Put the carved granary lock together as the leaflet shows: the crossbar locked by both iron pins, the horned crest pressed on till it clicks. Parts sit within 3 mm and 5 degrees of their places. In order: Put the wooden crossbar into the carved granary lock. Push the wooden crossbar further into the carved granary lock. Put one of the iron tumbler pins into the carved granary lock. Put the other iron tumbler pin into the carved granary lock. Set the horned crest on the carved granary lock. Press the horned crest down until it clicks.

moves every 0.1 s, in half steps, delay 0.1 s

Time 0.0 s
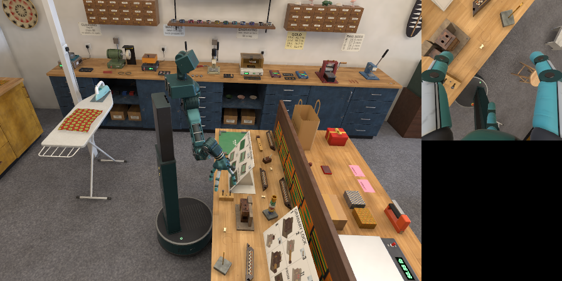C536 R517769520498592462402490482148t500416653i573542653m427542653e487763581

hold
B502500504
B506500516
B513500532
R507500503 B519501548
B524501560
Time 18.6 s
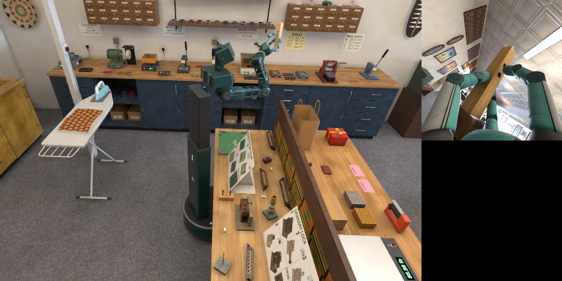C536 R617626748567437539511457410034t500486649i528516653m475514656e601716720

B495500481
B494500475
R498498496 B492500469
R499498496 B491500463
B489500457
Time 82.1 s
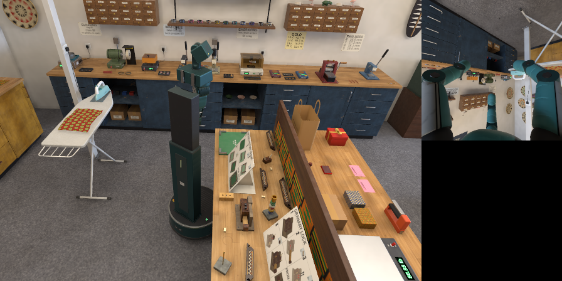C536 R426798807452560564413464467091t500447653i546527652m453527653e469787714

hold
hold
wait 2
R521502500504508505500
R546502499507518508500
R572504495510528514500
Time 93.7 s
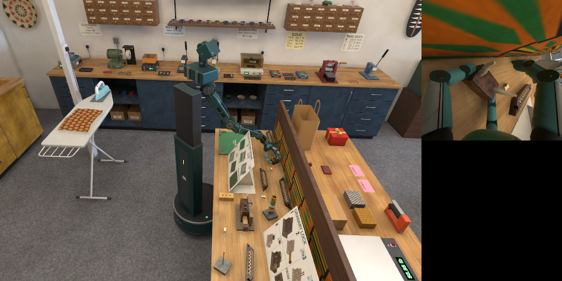C536 R636840662542550424437457436077t500457653i546527652m461522653e540777698

Rt500506498m510494498
Rt500508497m512493496
R500500500t500510497m514492496
Rt500511497m516491495
Rt500513497m516491495
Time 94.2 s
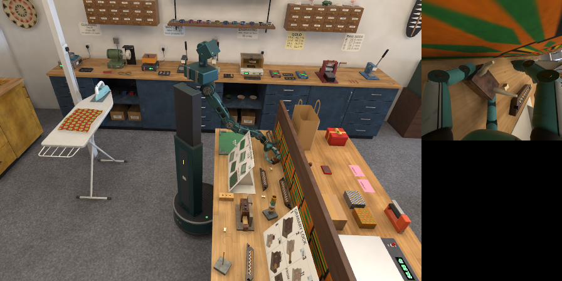C536 R636840662543550424436457436076t500457652i546527652m463521652e540777698

hold
hold
R500482500
R500462500
R498438501501500502500
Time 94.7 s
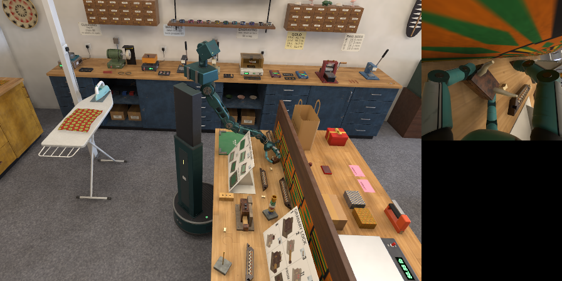C536 R636837662543549424436457436075t500457652i546527652m464521652e539778698

R496418502500502504500
R492396498499504507500
R484384491499508507500
R479384473499510507500
R480388454501510506500
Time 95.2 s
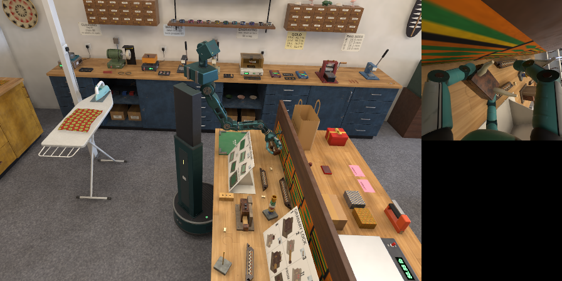C536 R634813661538552423437454438075t500457652i546527652m464521652e535780699

R486400431
R492414413500506500500
R502434397501504497500
R508446387500500496500
R508460380498500496500
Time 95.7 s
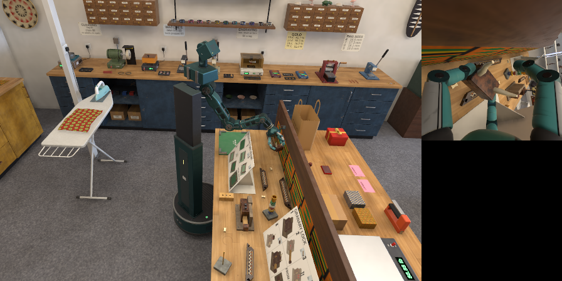C536 R632790640534553422434455440075t500457652i546527652m464521652e540777691

R506468379498498496500
R499472380500498496500
R492474379500498496500
R485472379499496498500
R476468383
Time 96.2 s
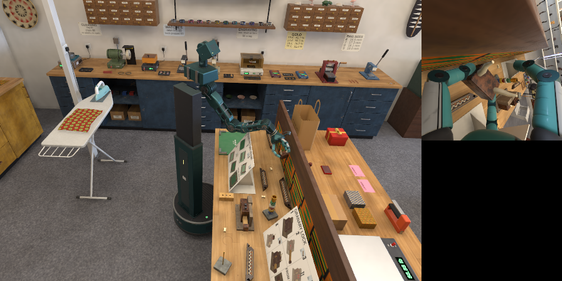C536 R632782608537551423434456439075t500457652i546527652m464521652e545769674

R473466394499498498500
R474468409499498498500
R478476430499498498500
R484484449499498498500
R490492473
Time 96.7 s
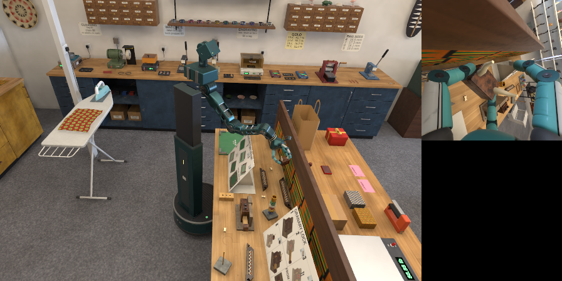C536 R626775584540550423435457438075t500457652i546527652m464521652e545760659

hold
hold
R501500502
hold
B497500501
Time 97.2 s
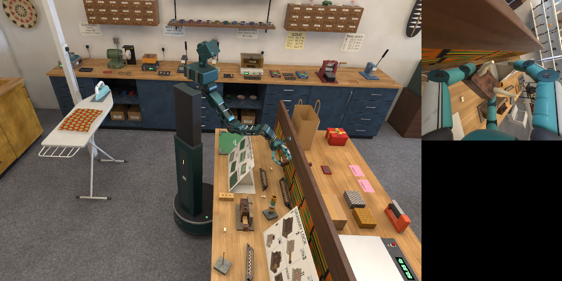C536 R625774581540550423435457438075t500457652i546527652m464521652e544759657

B492500504
R497500499502500499500 B485500508
B479500511
B473500514
R496498497 B467500516
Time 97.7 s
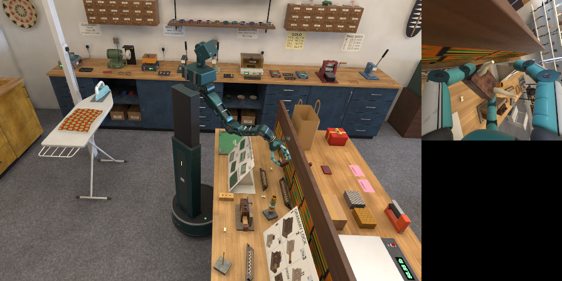C536 R623774580542550425437457436075t500457652i546527652m464521652e541759654

B461499520
B457499523
R500500500 B452499525
B447499526
B442499530
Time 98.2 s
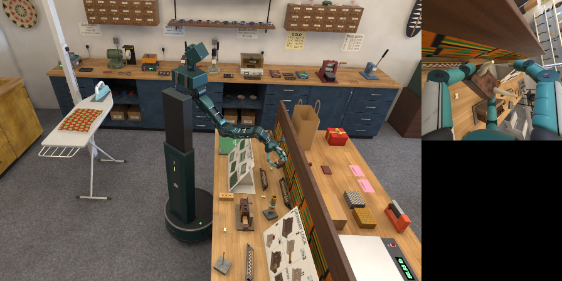C536 R616774577548550428442457431075t500457652i546527652m464521652e529759644

B438498532
B435498534
B432498535
B430498536
R500500500 B428497538
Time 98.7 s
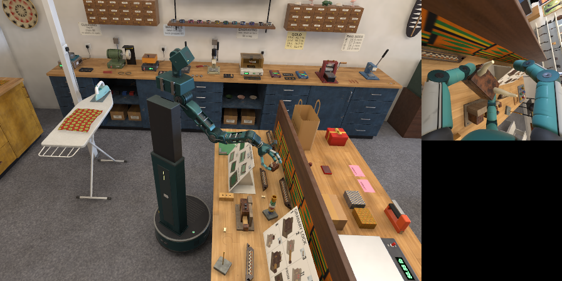C536 R605774569557550435451457424075t500457652i546527652m464521652e511759626

B426497539
B425497539
B424497538
B423497539
B424497538
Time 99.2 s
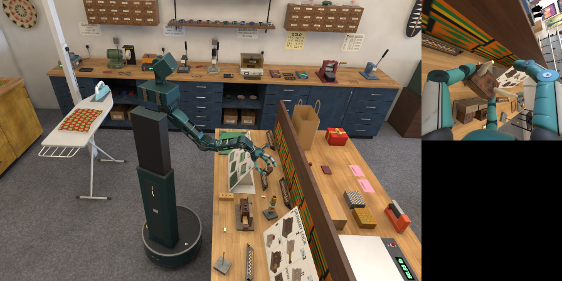C536 R594774559565550444462457418075t500457652i546527652m464521652e493759602

B425497538
B427497537
B429497536
B432497535
B434498533
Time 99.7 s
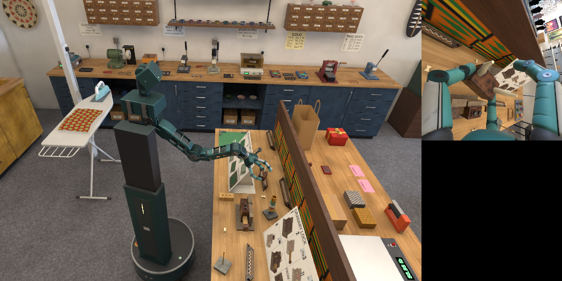C536 R585774548573550454474457413075t500457652i546527652m464521652e479759576

B438498531
R500500500 B442498530
B446498528
B450498524
B455499522
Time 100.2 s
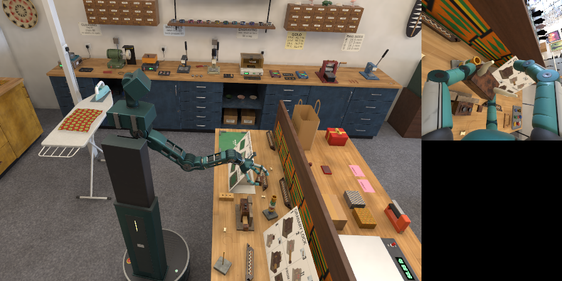C536 R579774538578550462484457411075t500457652i546527652m464521652e470759553

B460499519
R500500500 B466499517
R500500500 B472499515
B478499510
R501500504 B484499507
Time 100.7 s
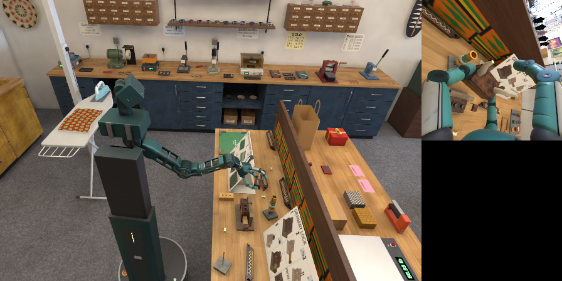C536 R575774531580550468490457410075t500457652i546527652m464521652e465759538

B490500504
hold
hold
hold
hold
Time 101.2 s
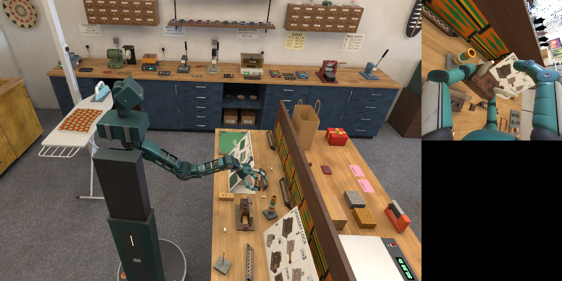C536 R575774529580550468491457410075t500457652i546527652m464521652e465759533

hold
hold
hold
hold
hold
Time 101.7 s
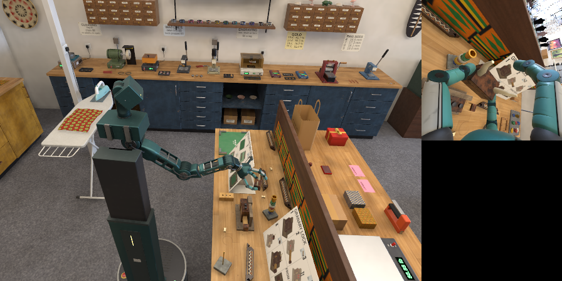C536 R575774529580550468491457410075t500457652i546527652m464521652e465759534

R493512496500496500500
R482528488502490500500
R471548475502484502500
R464562469502478502500
R454576465502474502500
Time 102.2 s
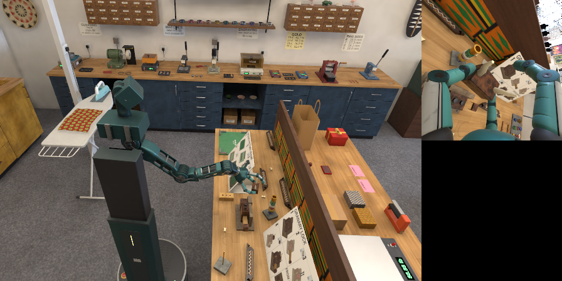C536 R571782527582552476500458409075t500457652i546527652m464521652e461762531

R450580464504472501500
R455572470504476501500
R466560478502482500500
R482548490500490502500
R495540497
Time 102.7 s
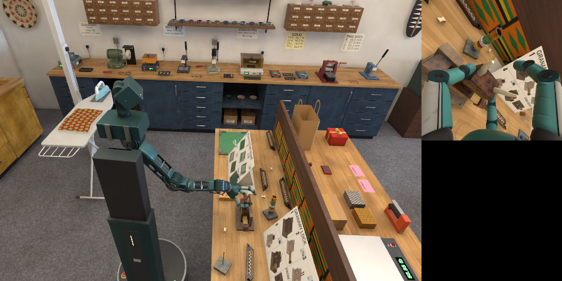C536 R560800520585552494518460410075t500457652i546527652m464521652e451770523

R500522500
hold
hold
hold
hold
hold
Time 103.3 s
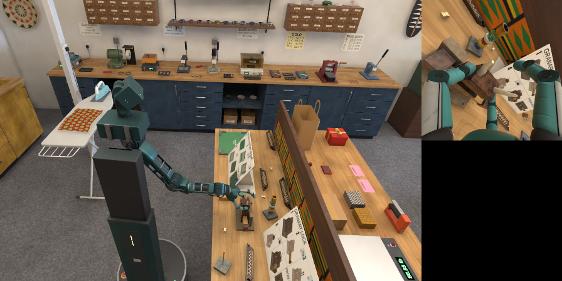C536 R560804520585553494519460410075t500457652i546527652m464521652e451771523

hold
hold
hold
R500498498
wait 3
R500502500500500498500
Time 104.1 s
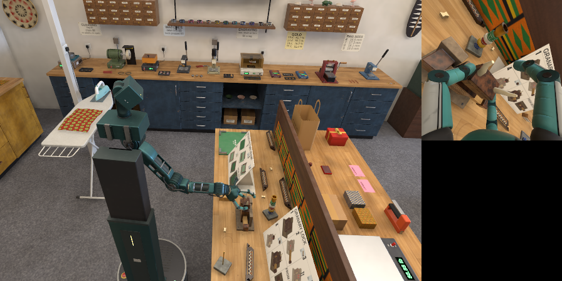C536 R560804519585553494519460410075t500457652i546527652m464521652e451771523

R500506502
R500510502
R500510500
R500510500
R500508500
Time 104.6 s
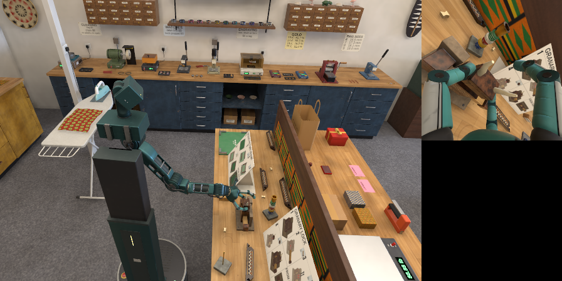C536 R560806519585552494519460410075t500457652i546527652m464521652e451771523

R498510500
R498510500
R498510500
R500510500
R500510500
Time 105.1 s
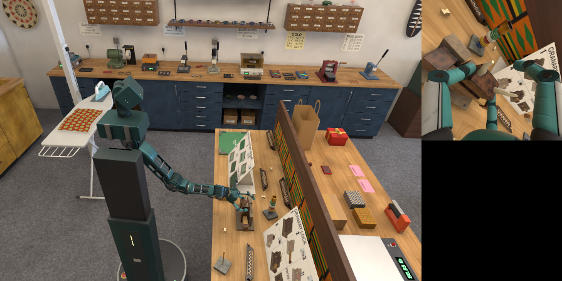C536 R560809519585552494519460410075t500457652i546527652m464521652e450771523

R500508500
R500506500
hold
hold
R498502500t500502500m501500500
R496502501t500501500
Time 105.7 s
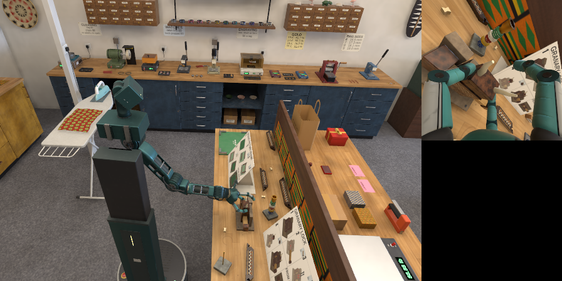C536 R560810519585552494519460410075t500457652i546527652m464521652e451771523

R494502501t500499500m500500501
R490502500t500499500i501501500m500500499
R479502502t500498500i502501500m499500500
R469500503t500498500i503502500m499501500
R453498508t500493500i506503500m494504500
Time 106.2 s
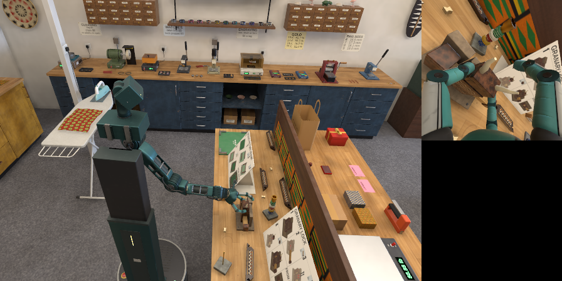C536 R558811520585553494519460410079t500455652i547527652m462522652e448773523

R440498513498500502500t500492500m490506500
R441498518497498503500i502501500m492504500
R453498516495496505500i499499500
R476500499486496507500i497498500
R496500483477498509500i496498500
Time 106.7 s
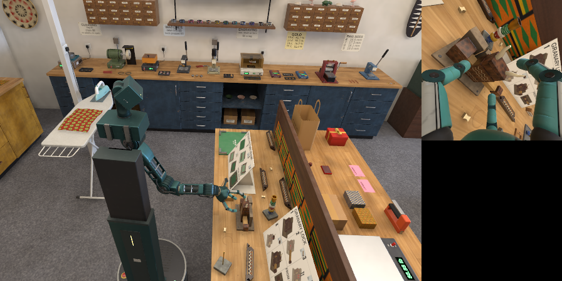C536 R544810523584554494521458412095t500447652i551530652m453527652e437781526

R502504480471502510500i496498500
R505510485471502510500
R519518490476502507500
R532524493481504502500
R528528496487504501500
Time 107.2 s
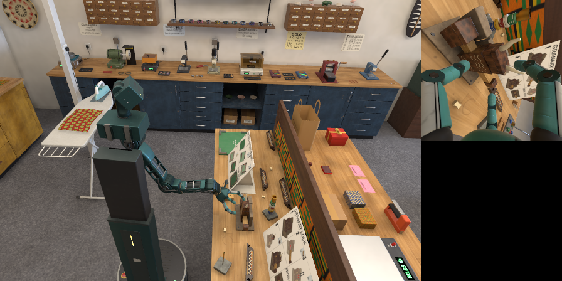C536 R545812518579558481525441423092t500446652i547527652m453527652e440779528

R517526498
R505516497
R500504498
R498500500
hold
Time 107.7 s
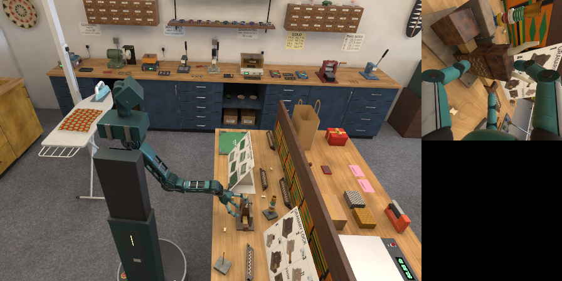C536 R549817517579557477524437426091t500446652i547527652m453527652e443777528

hold
R500506500
R500510500
R500512500
R500510500
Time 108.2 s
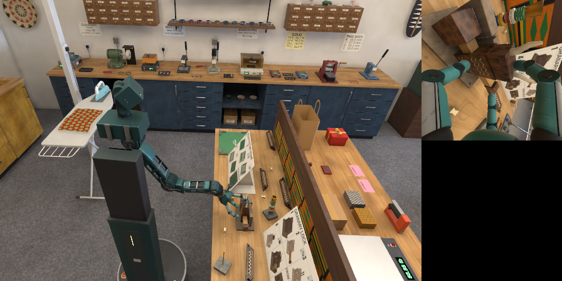C536 R549819517579557477524437426092t500446652i547527652m453527652e443777528

R500512500
R500514500500500500500
R500516500
R500518502i496497501
R500520502i494496501
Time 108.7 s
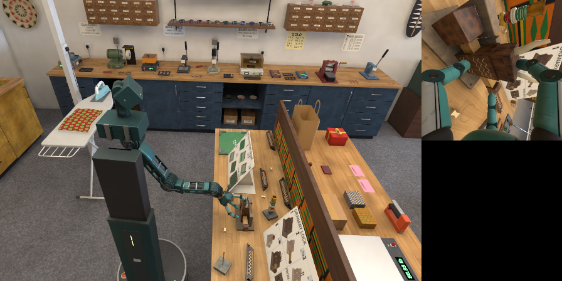C536 R549820517580556477523437426095t500446652i551529652m453527652e443777528

R502522502i492495501
R502526502i490494501
R502528502i488493501
R502530502i486492501
R502534502i483490501
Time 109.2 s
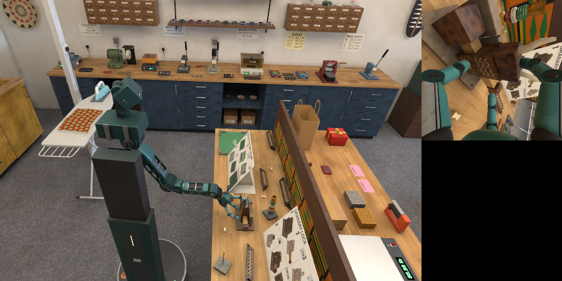C536 R549822517581554477521436426098t500446652i555532651m453527652e442778528

R502536502i481489501
R502536502i478487502
R499530504i476486502
R499524504i473484501
R503520503i471483501
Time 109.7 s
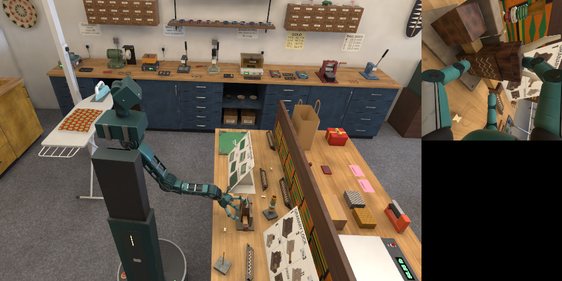C536 R549823517582552477520436426100t500446652i558533651m453527652e441778528

R503516503i470483500
R502514502i470483499
R500514502i470483498
R500514502i471483497
R498514502
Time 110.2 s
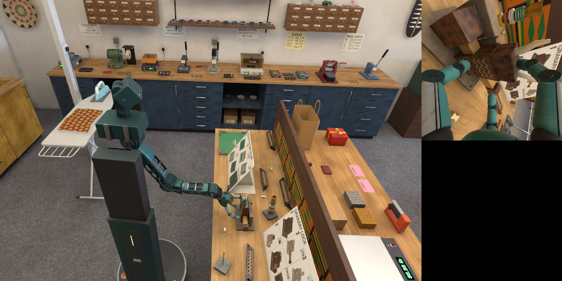C536 R550821517582553477521436426094t500446652i550529653m453527652e442778528

R496516501
hold
Ri476486496
hold
R494518501t500497500i479488496m498501500
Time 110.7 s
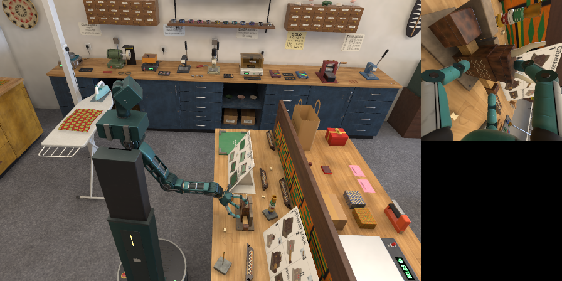C536 R550820518581554477521436426091t500446652i546526653m453527652e442778528

R494504501t500491500i484491498m493504500
R492488500t500486500i491495500m488507500
R478474499t500483500i500500503m485509500
R459464499t500486500i513507504m484509500
R442450504t500485500i527516502m484509500
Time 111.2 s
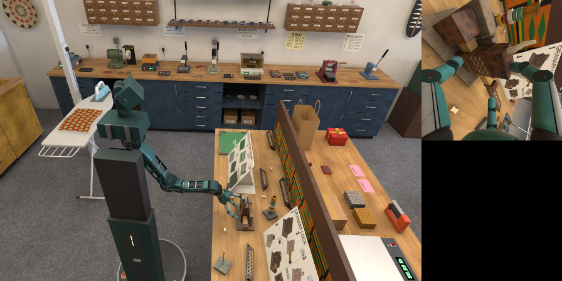C536 R547816517579557477524437426108t500430653i541524654m440535653e441778529

R430442509i527516498
R430444511t500492500i520511496
R438452511t500495500i510506496
R453464508t500497500
R466474505t500499500
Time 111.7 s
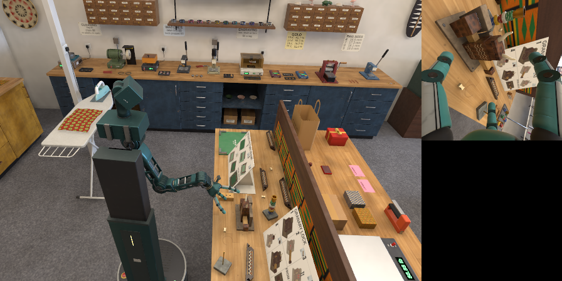C536 R530802520579557477524437426148t500415653i572541653m427542653e430784530

R483486502t500501500
hold
R500500500
hold
hold
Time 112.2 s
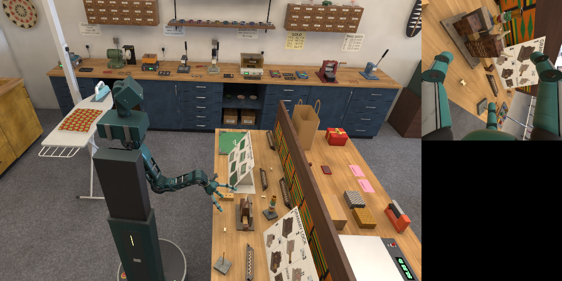C536 R527800520579557477524437426148t500416653i573542652m427542653e427785531

hold
hold
hold
hold
hold
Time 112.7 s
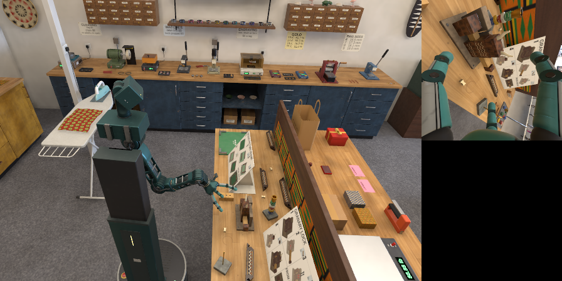C536 R527800520579557477524437426148t500416653i573542652m427542653e427785531

done
